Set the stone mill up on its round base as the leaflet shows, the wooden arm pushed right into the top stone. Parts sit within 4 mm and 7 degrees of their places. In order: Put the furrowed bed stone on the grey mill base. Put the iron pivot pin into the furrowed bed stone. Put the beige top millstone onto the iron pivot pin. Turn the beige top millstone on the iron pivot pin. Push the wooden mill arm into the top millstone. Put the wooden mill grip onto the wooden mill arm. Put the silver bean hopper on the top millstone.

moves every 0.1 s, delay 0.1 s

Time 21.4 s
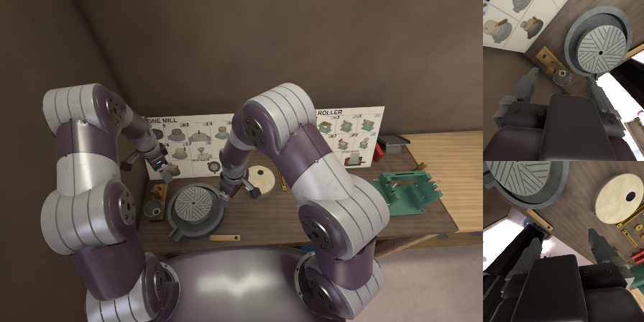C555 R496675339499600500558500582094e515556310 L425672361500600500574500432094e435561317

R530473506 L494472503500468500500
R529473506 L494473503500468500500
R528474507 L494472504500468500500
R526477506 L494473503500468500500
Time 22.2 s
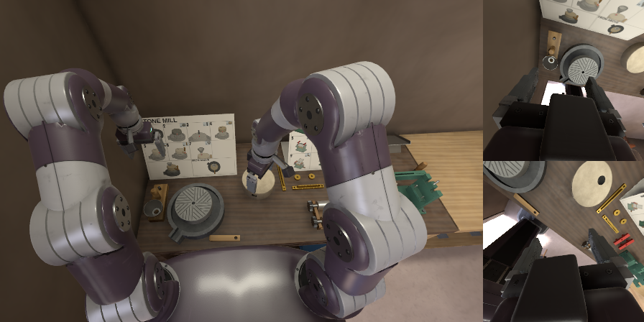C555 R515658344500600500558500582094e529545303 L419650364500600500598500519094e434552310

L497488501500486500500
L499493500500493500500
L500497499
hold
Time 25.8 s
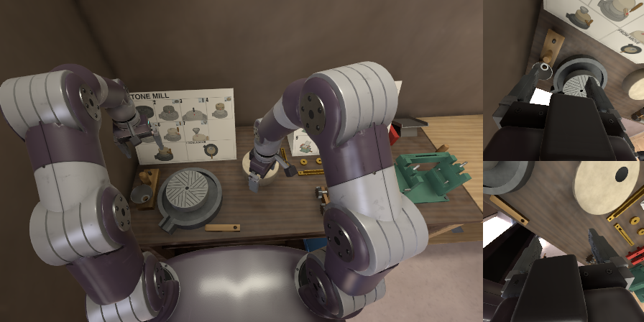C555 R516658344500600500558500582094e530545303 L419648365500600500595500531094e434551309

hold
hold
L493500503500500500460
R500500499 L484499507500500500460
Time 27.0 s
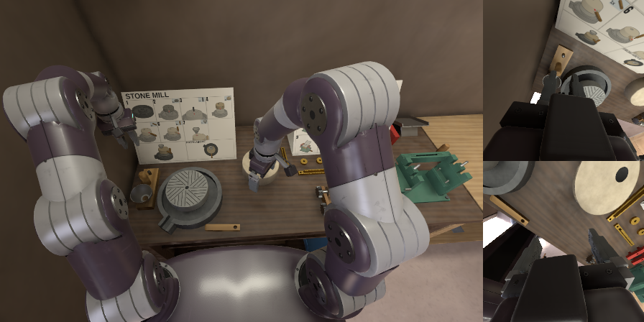C555 R516658344500600500558500582094e530545303 L406648372501600500595500531028e427557314

L501501499
L501510498
L501521497
L501530497
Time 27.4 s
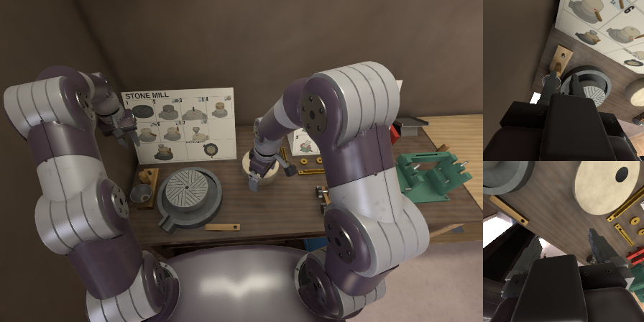C555 R516658344500600500558500582094e530545303 L406651371501600500595500531028e427559316

L501534498
L502536497
L502535497501500501500
L502536497
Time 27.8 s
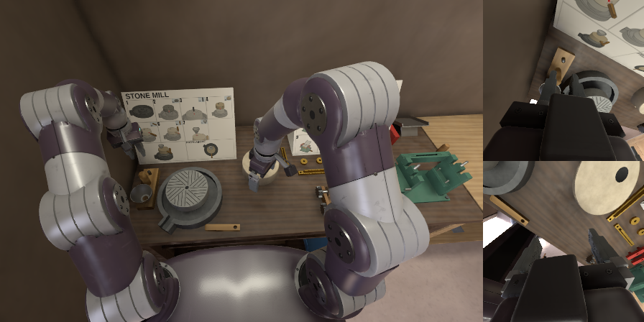C555 R516658344500600500558500582094e530545303 L406666371501600500595500531028e425566320

L502535497
L501535497
L501534498
L501529499
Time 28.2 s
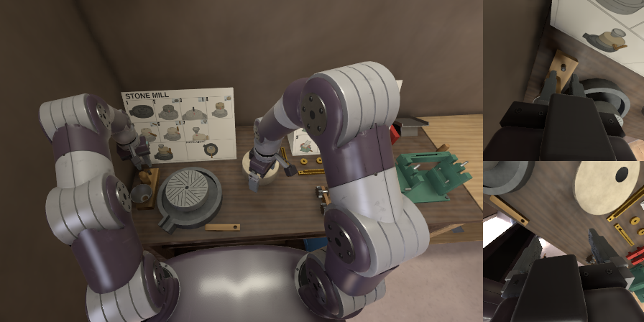C555 R516658344500600500558500582094e530545303 L406682370500600500595500531028e423575325

L501521499
L501515499
L501511499
hold
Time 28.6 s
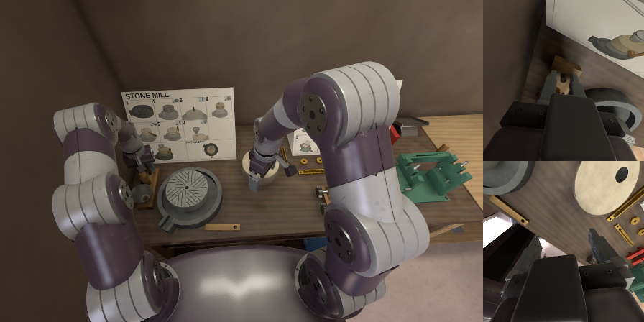C555 R516658344500600500558500582094e530545303 L406691370500600500595500531028e423581327

hold
hold
hold
L501499499500500500472
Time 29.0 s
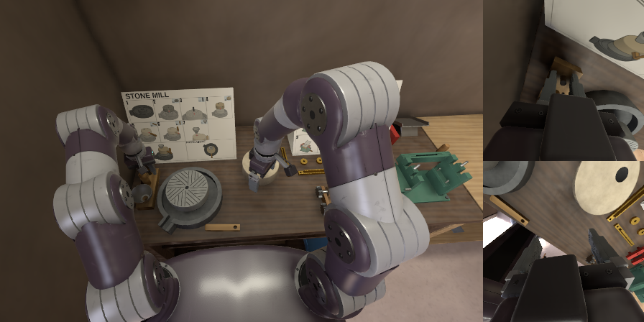C555 R516658344500600500558500582094e530545303 L406692370500600500595500531028e423581327

hold
hold
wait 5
L500494499
L500485499
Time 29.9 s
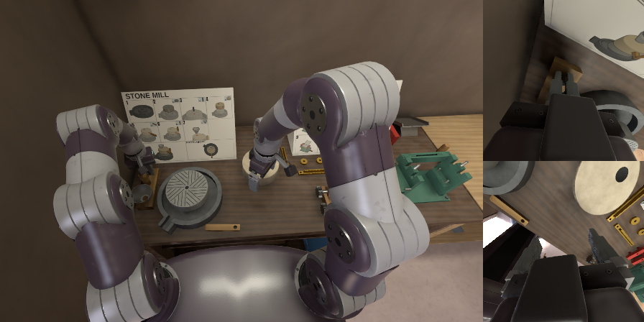C555 R516658344500600500558500582094e530545303 L407692370500600500595500531010e423581327

L501471499500501500500
L502458499500502500500
L506451497500504500500
L513449493499507500500
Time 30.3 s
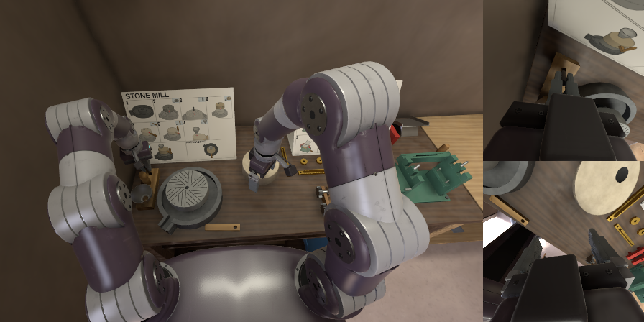C555 R516658344500600500558500582094e530545303 L407678369500600501596500529010e425569322

L523455487499509500500
L533464481499509500500
L541475477499510500500
L546485475499510499500
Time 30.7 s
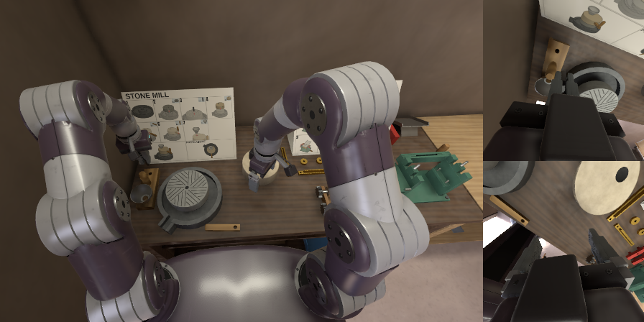C555 R516658344500600500558500582094e530545303 L417661364499600501599501517010e434555313

L548494474499510499500
L548500473499510499500
L546504474499509499500
L543506476500509499500
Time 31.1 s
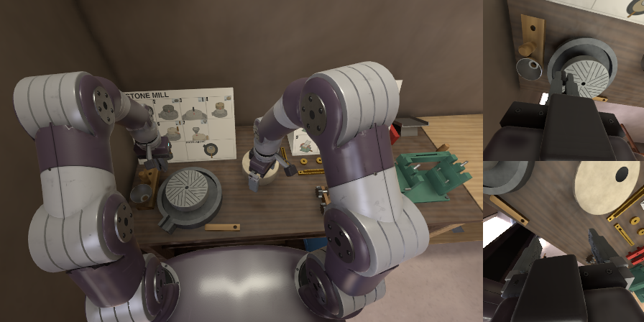C555 R516658344500600500558500582094e530545303 L437660353499600500600501502010e444549306

L536507480500508500500
L526506485500505500500
L516504490499503499500
hold
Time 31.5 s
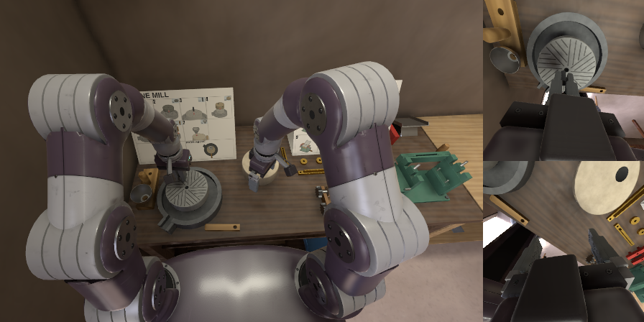C555 R516658344500600500558500582094e529545303 L450662346499600501600501493010e449548304

hold
hold
hold
L500509499
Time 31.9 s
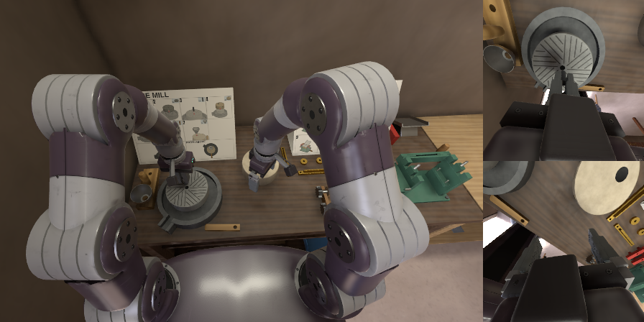C555 R516658344500600500558500582094e530545303 L451663345500600500600500492010e450548304

L499518498
L498518499
L499514500501500500500
L500512499
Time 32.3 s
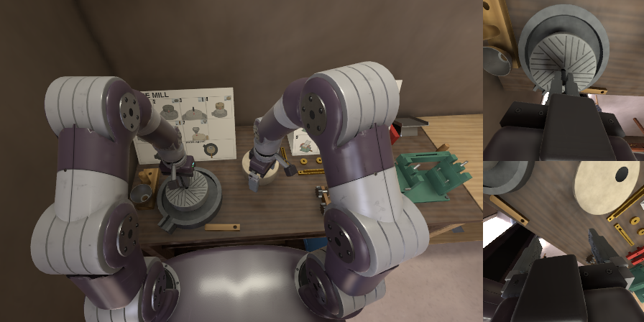C555 R516658344500600500558500582094e530545303 L450669345500600500600500492010e449553309

L500511499
L500510499
L501510499
hold
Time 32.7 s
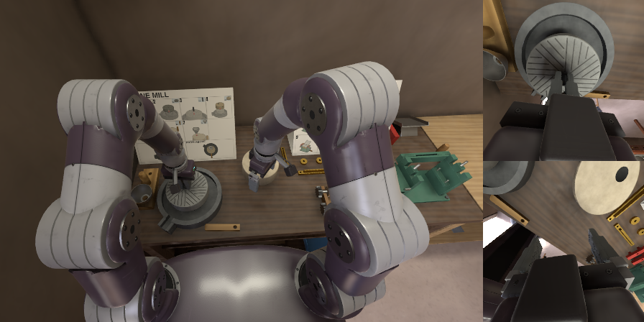C555 R516658344500600500558500582094e530545303 L450674345500600500600500492010e449556312

L500501499
hold
hold
L500499500
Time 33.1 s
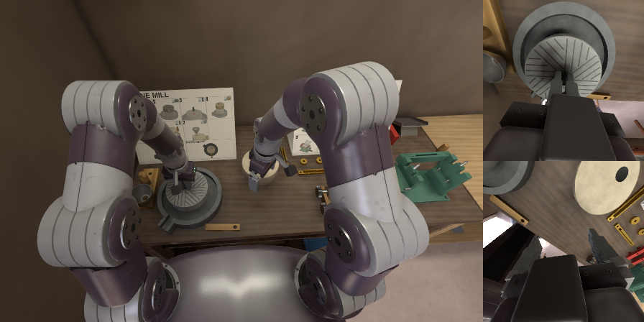C555 R516658344500600500558500582094e530545303 L450675345500600500600500492010e449556312

hold
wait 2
L500499499
hold
hold
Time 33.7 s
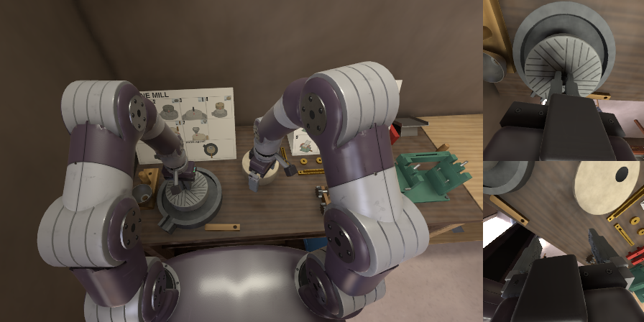C555 R516658344500600500558500582094e530545303 L450675345500600500600500492010e449556312

hold
R505502505500497500500 L500499499500500500540
R509505512500493500500 L500499499500500500540
R514509519500489500500 L501499499500500500540
R519512525500486500500 L501498499500500500540
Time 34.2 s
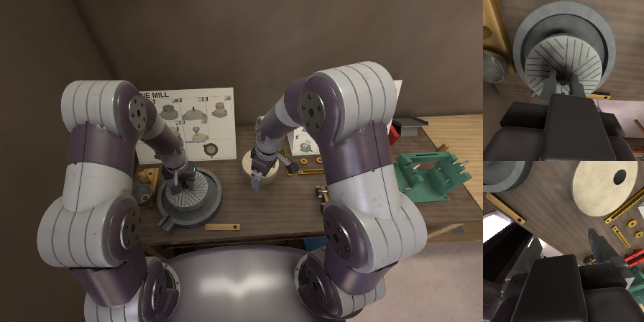C555 R518659348500600500552500586094e531548307 L450675345500600500600500492052e449556312

R521513527501485500500 L500493499500500500540
R521513528501484500500 L502488501500502500512
R521513528501484500500 L511484506500510500500
R522514528501484500500 L521484512500519500500
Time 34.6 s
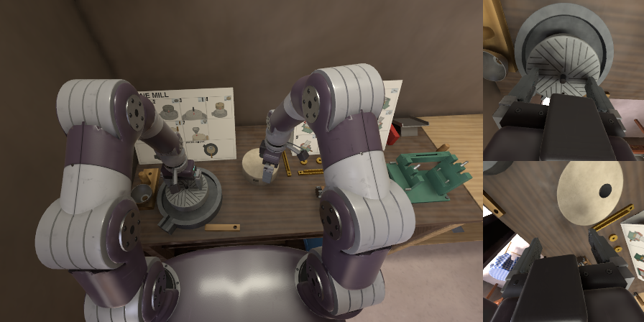C555 R527665359500600499531501595094e535554317 L451671345500600500599500489094e450553310

R522514529501484500500 L530490519500527500500
R521513529501484500500 L537498524500531500500
R519512526501485499500 L539502526500532500500
R517511522501487499500 L539504525501533499500
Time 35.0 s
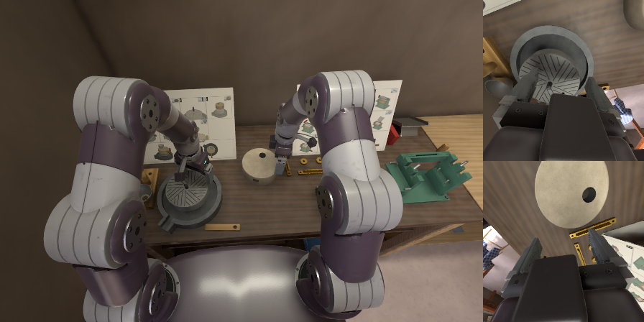C555 R535671370499600499511501599094e538561324 L462668352500600500590500456094e456555312

R513507516501491500500 L538505524501533499500
R508504510501494500500 L538506524501533499500
R504502505 L539506525501533499500
L538507525501532499500
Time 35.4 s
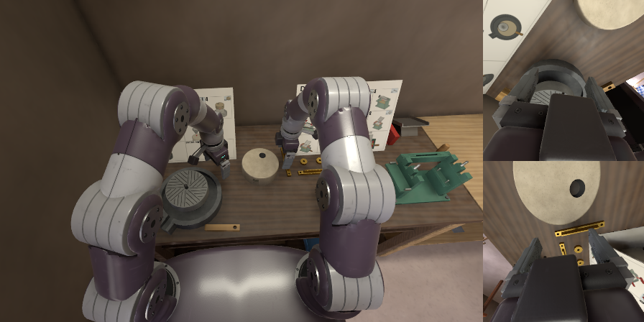C555 R541675378499600499495501600094e542567329 L481671364500600500554500416094e467564319

L535507523501530499500
L532507520501527499500
L525505515501521499500
L516504511501514499500
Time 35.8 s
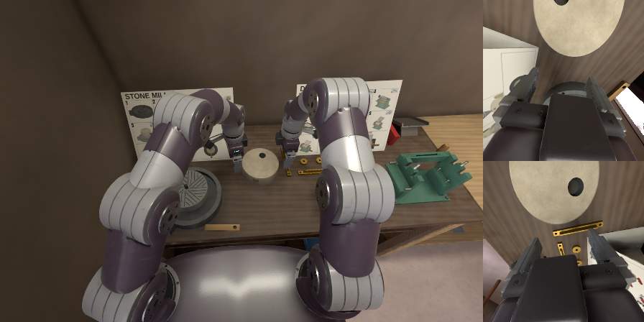C555 R541675378500600500495500600094e541567329 L494674373500600500518500402094e473572323

L507502505501507500500
hold
hold
L499499499500500499500
